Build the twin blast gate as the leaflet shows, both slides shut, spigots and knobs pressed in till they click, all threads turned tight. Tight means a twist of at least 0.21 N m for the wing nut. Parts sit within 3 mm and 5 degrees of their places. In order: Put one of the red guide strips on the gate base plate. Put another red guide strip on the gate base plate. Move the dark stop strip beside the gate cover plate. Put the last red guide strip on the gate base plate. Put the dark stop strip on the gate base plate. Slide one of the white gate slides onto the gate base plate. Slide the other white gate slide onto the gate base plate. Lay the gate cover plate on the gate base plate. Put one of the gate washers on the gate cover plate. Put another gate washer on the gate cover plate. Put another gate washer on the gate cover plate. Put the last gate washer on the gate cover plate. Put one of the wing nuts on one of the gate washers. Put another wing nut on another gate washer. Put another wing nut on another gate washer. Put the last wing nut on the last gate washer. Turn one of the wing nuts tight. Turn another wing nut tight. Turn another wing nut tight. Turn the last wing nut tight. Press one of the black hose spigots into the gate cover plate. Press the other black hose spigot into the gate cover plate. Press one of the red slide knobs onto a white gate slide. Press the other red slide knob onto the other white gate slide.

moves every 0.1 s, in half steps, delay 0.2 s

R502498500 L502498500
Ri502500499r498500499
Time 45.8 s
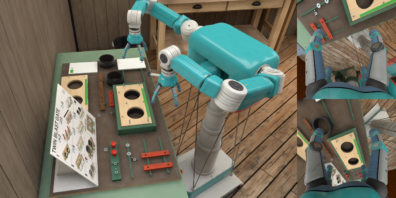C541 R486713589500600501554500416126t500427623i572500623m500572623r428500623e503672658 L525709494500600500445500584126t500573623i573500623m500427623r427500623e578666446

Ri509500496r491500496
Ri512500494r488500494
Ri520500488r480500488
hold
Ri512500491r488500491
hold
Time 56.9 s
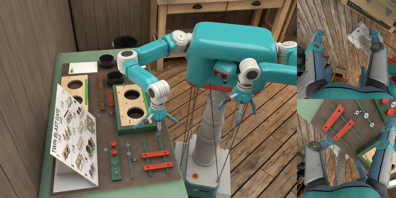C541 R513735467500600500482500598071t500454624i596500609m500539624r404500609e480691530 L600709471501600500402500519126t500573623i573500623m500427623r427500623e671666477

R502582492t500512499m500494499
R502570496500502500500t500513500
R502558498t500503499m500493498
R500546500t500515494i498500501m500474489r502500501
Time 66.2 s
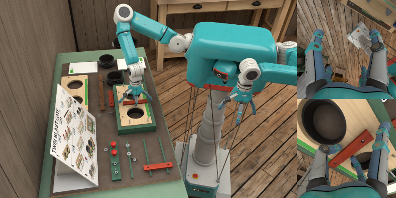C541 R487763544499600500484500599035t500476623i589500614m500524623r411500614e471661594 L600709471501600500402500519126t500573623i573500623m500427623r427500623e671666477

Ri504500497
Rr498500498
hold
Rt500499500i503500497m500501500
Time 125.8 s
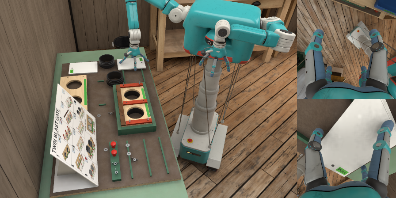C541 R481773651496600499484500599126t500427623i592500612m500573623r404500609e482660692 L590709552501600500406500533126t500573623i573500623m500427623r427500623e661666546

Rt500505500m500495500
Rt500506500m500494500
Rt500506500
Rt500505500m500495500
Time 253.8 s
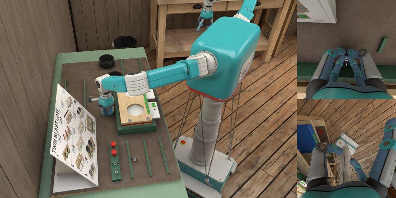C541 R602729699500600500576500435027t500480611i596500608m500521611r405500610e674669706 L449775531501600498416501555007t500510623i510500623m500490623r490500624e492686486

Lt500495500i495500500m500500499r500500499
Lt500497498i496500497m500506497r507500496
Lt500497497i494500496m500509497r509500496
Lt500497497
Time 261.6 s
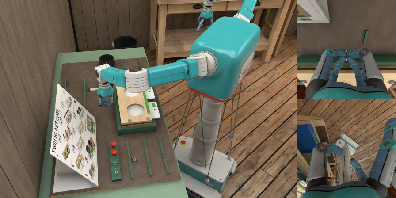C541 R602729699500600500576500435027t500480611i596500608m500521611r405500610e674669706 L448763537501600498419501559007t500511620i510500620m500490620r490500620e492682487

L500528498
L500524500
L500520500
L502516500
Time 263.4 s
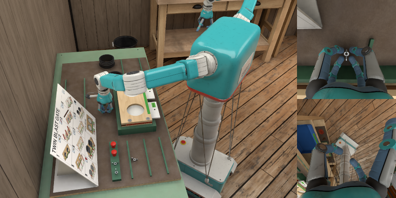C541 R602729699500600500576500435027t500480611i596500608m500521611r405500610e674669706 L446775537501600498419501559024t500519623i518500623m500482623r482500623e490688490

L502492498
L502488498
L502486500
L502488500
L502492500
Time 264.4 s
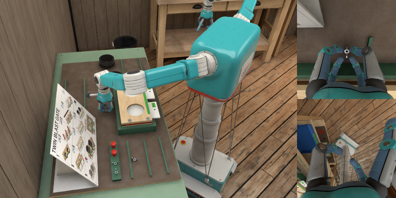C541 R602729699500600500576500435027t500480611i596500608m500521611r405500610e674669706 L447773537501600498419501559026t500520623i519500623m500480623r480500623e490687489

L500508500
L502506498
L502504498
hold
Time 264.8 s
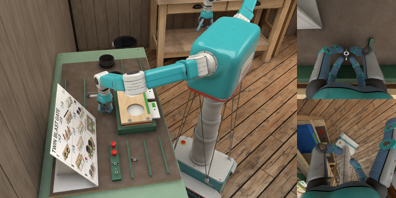C541 R602729699500600500576500435027t500480611i596500608m500521611r405500610e674669706 L446775537501600498420501560026t500520623i519500623m500480623r480500623e490688490

hold
hold
Lt500494500i496500500m500505500r505500500
hold
Lt500494500i496500500m500505500r506500500
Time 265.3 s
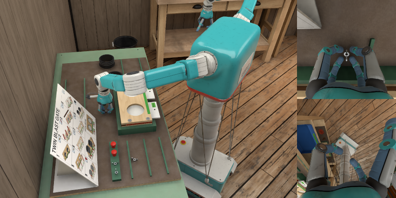C541 R602729699500600500576500435027t500480611i596500608m500521611r405500610e674669706 L446776537501600498420501560026t500520623i519500623m500480623r480500623e490689490

Lt500494500i495500500m500505500r506500500
Lt500494500i495500500m500505500r506500500
Lt500494500i495500500m500505500r506500500
Lt500499499i495500500m500501499r506500499
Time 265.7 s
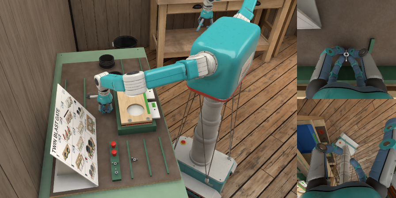C541 R602729699500600500576500435027t500480611i596500608m500521611r405500610e674669706 L446776537501600498420501560013t500512624i515500623m500486623r487500624e490689490

Lt500496498i497500499m500505498r504500498
Lt500493496i492500496m500510495r509500495
Lt500491495i489500493m500513493r511500493
Lt500492496m500512494
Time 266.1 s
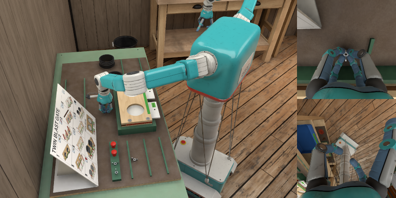C541 R602729699500600500576500435027t500480611i596500608m500521611r405500610e674669706 L446775537501600498420501560010t500510624i513500624m500487624r489500624e490689490

hold
Li490500495
Lr509500495
hold
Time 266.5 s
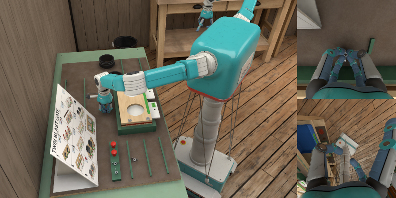C541 R602729699500600500576500435027t500480611i596500608m500521611r405500610e674669706 L446775537501600498420501560009t500509623i512500623m500487623r490500623e490689490

L500490500
L500474500
L502452504
L506434512500498500500
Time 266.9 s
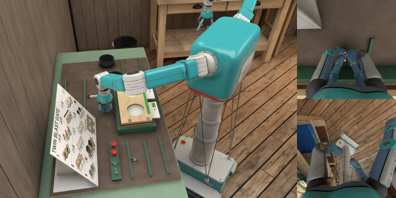C541 R602729699500600500576500435027t500480611i596500608m500521611r405500610e674669706 L446774537501600498420502560009t500509623i512500623m500487623r490500623e490689490

L516426530498494500500
L527426550496488500500
L539436571494484500500
L547452587494482500500i489499494m501512494r508499496e479484552
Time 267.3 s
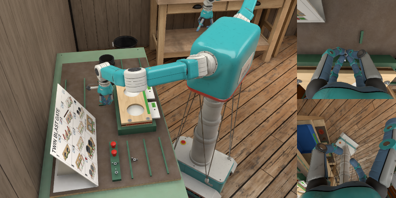C541 R602729699500600500576500435027t500480611i596500608m500521611r405500610e674669706 L449761541500600497418502557009t500509623i512500623m500487623r490500623e490683489

L549470593492480498500e475490568
L549482591492480498500
L547490585492482498500
L541494575494484498500
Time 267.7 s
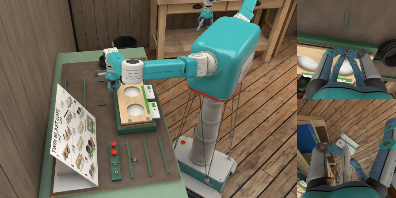C541 R602729699500600500576500435027t500480611i596500608m500521611r405500610e674668706 L458752560502600492411505545009t500509623i512500623m500487623r490500623e487680498

L535498563496486498500
L527502550496488500500
L519504536498492500500i490499495m501512494r508499496
L512506520i490499495m501512494r508499496
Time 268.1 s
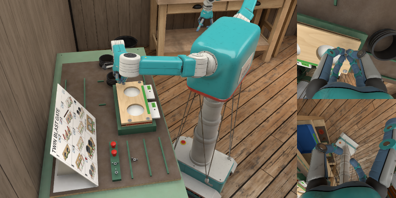C541 R602729699500600500576500435027t500480611i596500608m500521611r405500610e674669706 L466752575504599488406508534009t500509623i512500623m500487623r490500623e483681512

L506506508500498500500i490499495m501512494r508499496
Li490499495m501512494r508499496
Li489499495m501512494r508499496
Li489499495m501512494r508499496
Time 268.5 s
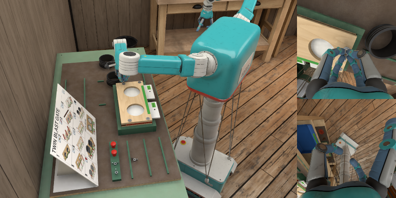C541 R602729699500600500576500435027t500480611i596500608m500521611r405500610e674669706 L468754579504599487405508531009t500509623i512500623m500487623r490500623e482682518

Li489499494m501512494r508499496
L502500500500500498500i489499494m501512494r508499496
L504502500498500494500i489499494m502512494r508499496
L504504498496500494500i490499494m501512494r508499496
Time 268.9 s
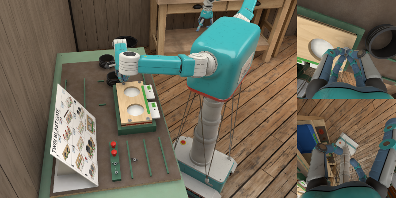C541 R602729699500600500576500435027t500480611i596500608m500521611r405500610e674669706 L468754579504599487405508531009t500509623i512500623m500487623r490500623e482682518

L502508498i490499494m502512494r508499496
L502510498t500494497i490499494m502512494r508499496
L502508500i489499495m502512494r508499496
L502508500i489499495m502512494r508498496
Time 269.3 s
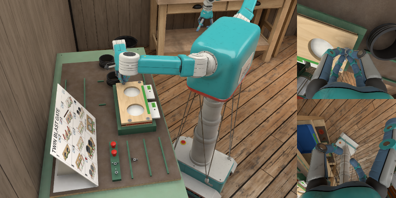C541 R602729699500600500576500435027t500480611i596500608m500521611r405500610e674669706 L468755579507599486406512531009t500509623i512500623m500487623r490500623e482684519

L502508498i490499495m502512494r508498496
L502496500i490499495m501511494r507499496
L502496498i490499494m502512493r508498496
Li490499494m501512494r508499496
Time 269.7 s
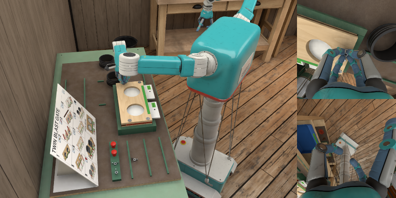C541 R602729699500600500576500435027t500480611i596500608m500521611r405500610e674668706 L468757579507599486406511531009t500510623i511500623m500488623r490500623e482684519

Li490499494m501512494r508499496
Li490499495m501511494r508499496
Lt500493496i491499495m501511494r508499496
Lt500494497i493499496m501509495r506499497
L502492500t500495498i494499497m501508496r505499498
L502486500i493499497m501508496r505499498
L502486500t500494497i493499497m501509496r506499497
Lt500493496i493499496m501509495r507499496
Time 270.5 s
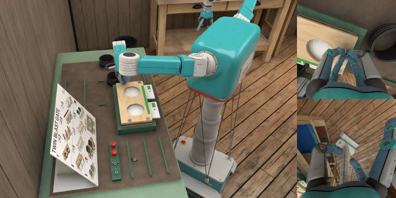C541 R602729699500600500576500435027t500480611i596500608m500521611r405500610e674669706 L468757579507599486406512531009t500510624i511500622m500488623r489500623e482684519

Li496500498m500506497r507500496
Lm500504498r506500497
Lt500496498i497500498m500506497r507500496
Lt500495498i496500498m500507497r508500496
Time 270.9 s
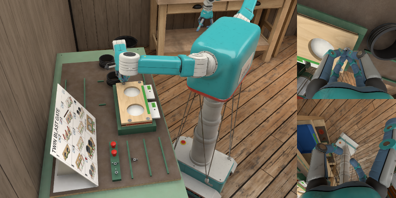C541 R602729699500600500576500435027t500480611i596500608m500521611r405500610e674669706 L469755579507599486406512531001t500506622i507500620m500492621r492500622e482684519

L500500502502500500500
L500502502
L500498500500500500500
L500498502
hold
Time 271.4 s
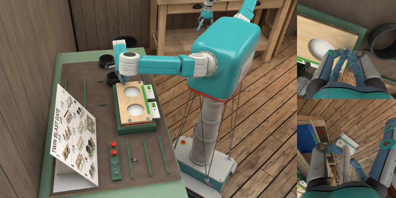C541 R602729699500600500576500435027t500480611i596500608m500521611r405500610e674669706 L469755579507599486406511531000t500506622i507500620m500492622r492500622e482684519

hold
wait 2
L500494502
L500490502
Li496500498
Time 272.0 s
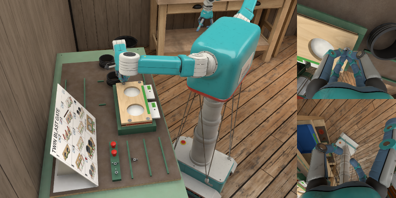C541 R602729699500600500576500435027t500480611i596500608m500521611r405500610e674669706 L469755579508599486406512531000t500506622i507500620m500492622r492500622e482684519

Lt500495497i495500498m500507496r508500496
hold
Lt500498501i502500503m500500502r501500502
Lt500497501i500500502m500502501r503500501
Lt500496500i498500502m500503501r504500500
Li496500500m500504500r506500499
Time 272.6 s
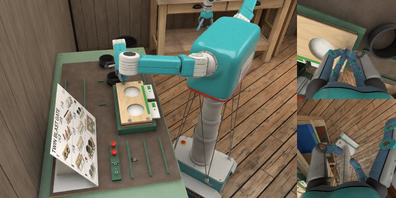C541 R602729699500600500576500435027t500480611i596500608m500521611r405500610e674669706 L468754579508599486406512531001t500507623i508500621m500493622r492500623e482683519

L500494498i495500500m500504500
L494486498t500494497i496500498m500504498r507500497
L480482496t500492496i493500496m500508496r510500495
L458484489
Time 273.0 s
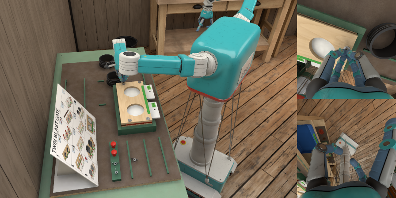C541 R602729699500600500576500435027t500480611i596500608m500521611r405500610e674669706 L468754579508599486406512531000t500507625i508500624m500493625r492500625e482683519

L438494483
L418506477
L412516477
L418530477m500507496r509500495
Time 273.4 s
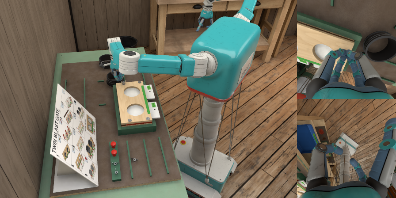C541 R602729699500600500576500435027t500480611i596500608m500521611r405500610e674669706 L460751577508599486406512531000t500506625i508500624m500493624r493500625e482683519

L430544481500500502500
L448552485t500493496i494500497
L470554490t500494496r508500495
L486548494
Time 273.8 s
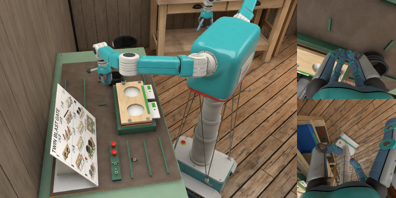C541 R602729699500600500576500435027t500480611i596500608m500521611r405500610e674668706 L443758573508599486406512531000t500506625i508500624m500493624r493500625e482689524

L494540496
L498528498t500494497r508500496
L500518500
L500506500m500506496
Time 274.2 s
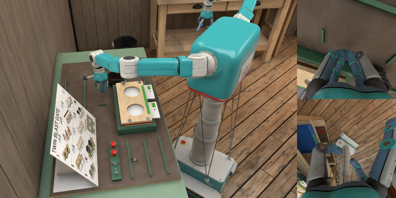C541 R602729699500600500576500435027t500480611i596500608m500521611r405500610e674668706 L438769571508599486406512531000t500506624i508500624m500494624r492500624e482695528

Li495500497
Lr508500496
hold
L502498498
L502502498r507500496
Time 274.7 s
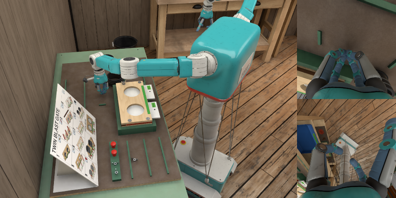C541 R602729699500600500576500435027t500480611i596500608m500521611r405500610e674669706 L438771571507599486406511531000t500506624i508500623m500493623r492500624e482697529

L502506498
L502506500
L500506500t500495497
L500508500
L502508498
